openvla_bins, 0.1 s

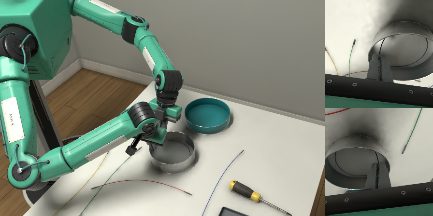R -31 130 1214, 13 50 86, -93 -24 28, 4. L -7 95 1257, -15 90 40, 90 30 -32, 4. Camera 1706, -9 -77 -64

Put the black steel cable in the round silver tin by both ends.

129 132 132 130 128 128 0 128 132 131 128 128 131 0
